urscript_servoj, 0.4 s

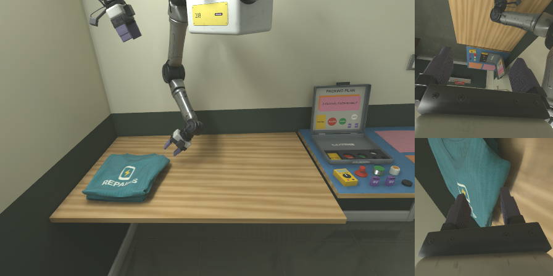R joints 3 24 -83 77 -34 -83 38, 218 -201 894, 58 -46 -67, -58 34 -74, 51. L joints 94 -15 -91 85 112 -99 60, 321 -180 1439, -25 23 -94, -66 -75 0, 94. Torso joints 723. Base. Camera 687 778 1497, -52 -72 -46, -79 60 -6
servoj([0.0587, 0.4216, -1.4412, 1.3455, -0.5891, -1.4470, 0.6677]) # right
rq_move(117) # right
servoj([1.6472, -0.2667, -1.5856, 1.4840, 1.9466, -1.7257, 1.0444]) # left
rq_move(1) # left
set_torso([0.723])
set_base([0.000, 0.000, 0.0000])

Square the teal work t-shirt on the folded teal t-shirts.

servoj([0.0178, 0.3303, -1.4133, 1.1785, -0.6446, -1.4288, 0.8393]) # right
rq_move(119) # right
servoj([1.6474, -0.2673, -1.5853, 1.4826, 1.9461, -1.7255, 1.0435]) # left
